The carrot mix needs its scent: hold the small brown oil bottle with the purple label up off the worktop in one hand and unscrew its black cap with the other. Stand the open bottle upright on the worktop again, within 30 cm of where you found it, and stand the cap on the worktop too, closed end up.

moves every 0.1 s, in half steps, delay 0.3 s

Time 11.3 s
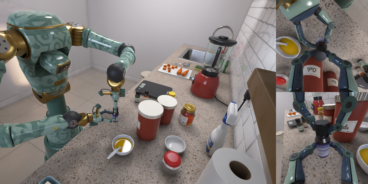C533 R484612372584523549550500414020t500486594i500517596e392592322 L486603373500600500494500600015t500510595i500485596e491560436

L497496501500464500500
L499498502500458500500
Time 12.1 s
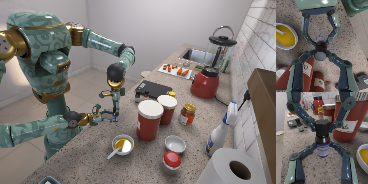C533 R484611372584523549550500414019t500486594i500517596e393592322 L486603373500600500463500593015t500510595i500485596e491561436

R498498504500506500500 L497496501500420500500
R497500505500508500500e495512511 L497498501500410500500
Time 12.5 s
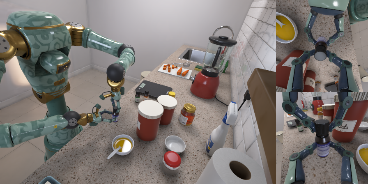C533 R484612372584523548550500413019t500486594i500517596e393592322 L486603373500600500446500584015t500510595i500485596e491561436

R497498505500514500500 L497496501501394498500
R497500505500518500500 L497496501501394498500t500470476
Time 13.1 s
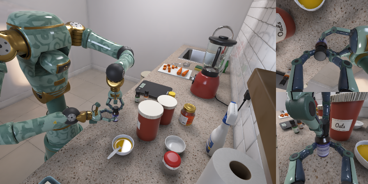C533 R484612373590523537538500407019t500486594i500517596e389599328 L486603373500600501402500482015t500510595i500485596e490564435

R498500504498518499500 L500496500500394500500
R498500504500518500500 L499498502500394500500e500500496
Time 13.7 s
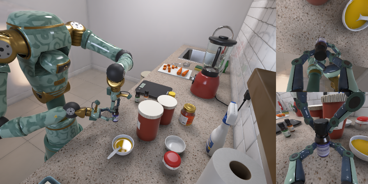C533 R484612373596523517518500402019t500486594i500516596e384607342 L486603372500600500478500402015t500510595i500485596e488568435

R498500504500518500500 L500498500500394500500
R498500504500518500500 L499498502500394500500e501500498
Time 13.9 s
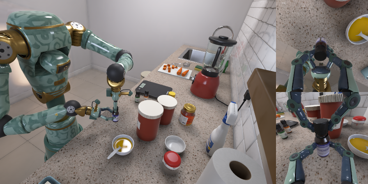C533 R484612373597523510511500401019t500486594i500516596e383610348 L486603372500600500516500401015t500510595i500485596e488569435

R498498504500518500500 L499496502501396498500i500541452e504488500
R498498504500518500500 L499496502501396498500
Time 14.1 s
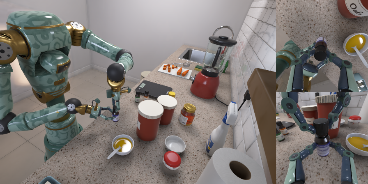C533 R484611373597523504504500400019t500486594i500516596e383611353 L486603372500600500553500415014t500510595i500485596e488568435

R498500504500520500500 L499498502500394500500
R498500504500520500500 L498498504500394500500e501500503
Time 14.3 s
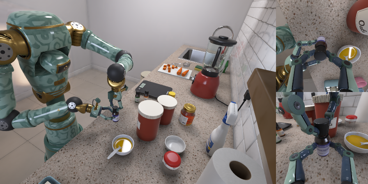C533 R484612373597523499499500400019t500486594i500516596e382613358 L486603372499600500575501434015t500510595i500485596e488569435

R498498504501518498500 L498496504500394500500
R498498504500516500500 L497496501500394500500e500500500
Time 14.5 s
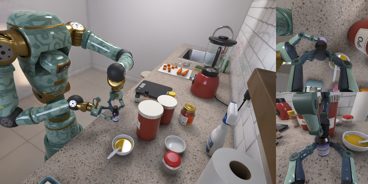C533 R484611373597523491490500400019t500486594i500516596e382614364 L487603372500600500597500476014t500510595i500485596e489568435

R496500503500514500500 L497498501500396500500
R497500501500510500500 L497498501500404500500
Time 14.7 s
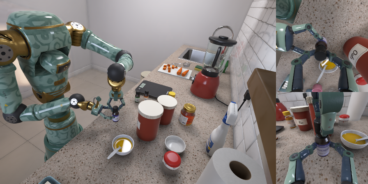C533 R484612374596523484483500401019t500486594i500516596e382614370 L487603373500600500599500515014t500510595i500485596e488569435

R497500501500508500500e506498512 L497496501500418500500
Re506500501 L497496501500442500500
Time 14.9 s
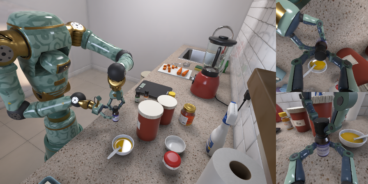C533 R484611374595523478477500403019t500486594i500516596e382614375 L487603373499600500586500552014t500510595i500485596e488569435

R499496502498502499500 L497494501501472498500
L496492500
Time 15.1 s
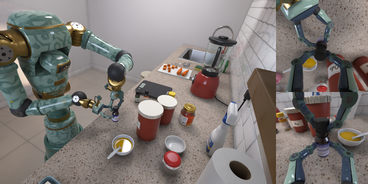C533 R484612374594523474473500404019t500486594i500516596e382614379 L487602373499600500562500579014t500510595i500485596e488570435

hold
hold
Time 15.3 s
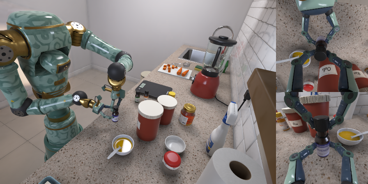C533 R484612374593524472471500404019t500486594i500516596e382614379 L487602373499600500545500589014t500510595i500485595e488571435

hold
hold
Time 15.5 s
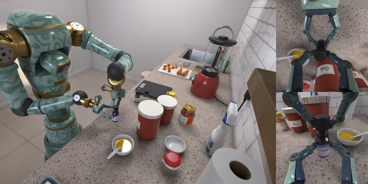C533 R484612374593523472471500404019t500486594i500516596e382614379 L487602373500600500539500592014t500510595i500485595e488571435

hold
R496500498 L498498499
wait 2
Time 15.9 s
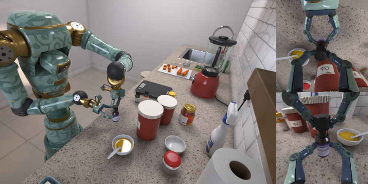C533 R484612374593523472471500404019t500486594i500516596e382614379 L486601373500600500539500592014t500510595i500485595e488571435

R498498499
hold
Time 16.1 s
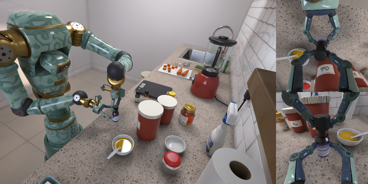C533 R484612374593523472471500404019t500486594i500516596e382614379 L486601373500600500539500592014t500510595i500485595e488571435

hold
R497502501 L497490501500504500500
R497506501 L497480501500506500500
R498514499 L501472516500512500500e509478513
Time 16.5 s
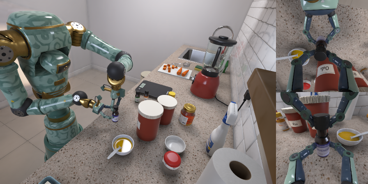C533 R484612374593523472471500404019t500486594i500516596e382614379 L486601373500600500539500592014t500510595i500485595e488570435

R497522496 L506470534500520500500e515468534
R497526496 L515478565500528500500e514474564
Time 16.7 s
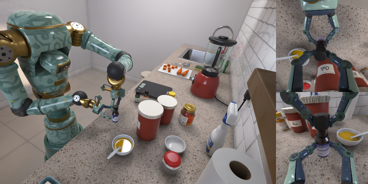C533 R484612374593523472471500404019t500486594i500516596e382614379 L486601373500600500540500592014t500510595i500485595e488570435

R499528497 L521492590500534500500e506486589
R498524499e502500496 L522522593500536500500
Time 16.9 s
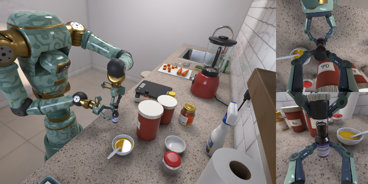C533 R484613373593523472471500404019t500486594i500516596e382614379 L487598374500600500544500590014t500510595i500485595e489568436

R498520499e501502489 L519552580500536500500t500470477
R497516496e502502492 L513578553500536500500
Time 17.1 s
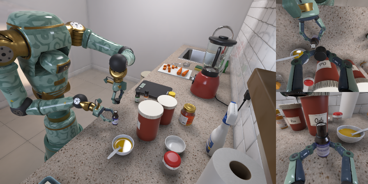C533 R484616373593523472471500404019t500486594i500516596e381614380 L488595380500600500553500585014t500510595i500485595e490565442

R496512498e501500498 L505596527500536500500
R496508498 L500594509500532500500
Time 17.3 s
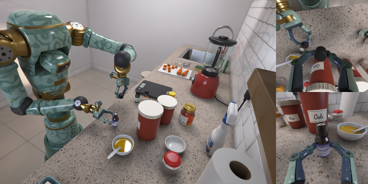C533 R484619373593523472471500404019t500486594i500516596e381613380 L491597391500600500563500577014t500510595i500485595e490565453

R498504499t500531479i500459452 L499582502500528500500
L498564499500524500500
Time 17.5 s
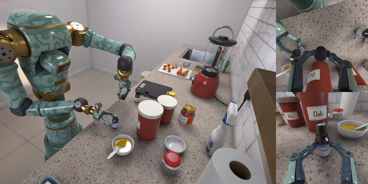C533 R484621373593523472471500404019t500486594i500516596e381614379 L493603396500600500571500571014t500510595i500485595e488567459

R498500499 L496550500500518500500
L496534500501512498500
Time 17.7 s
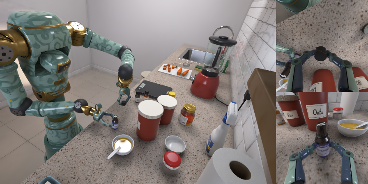C533 R484622373593523472471500404019t500486594i500516596e381614379 L493616398499600500581501558014t500511595i500485595e487571461

L498520499501506498500
L498508499500502500500
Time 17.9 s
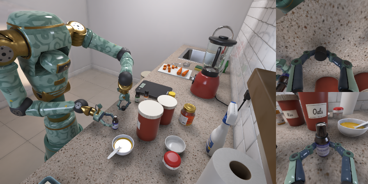C533 R484622373593523472471500404019t500486595i500516596e381614379 L494624398499600500586501551014t500511595i500485595e486574460

hold
hold
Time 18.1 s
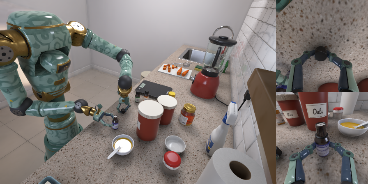C533 R484623373593523472471500404019t500485595i500516595e381614379 L493628398500600500589500546014t500511595i500485595e485575460

Rt500527484i500461465 Lt500474483i500539464
Rt500512496i500478490 Lt500489495i500522490
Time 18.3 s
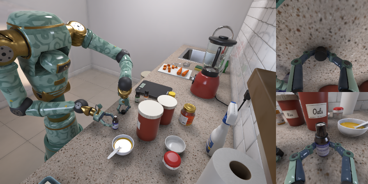C533 R484623373593523472471500404019t500485595i500516595e381614379 L494629398500600500589500545014t500511595i500485595e485576460

Rt500499500i500501500 Lt500501500i500499500
Rt500498499i500503500 L498500499t500502500i500497500
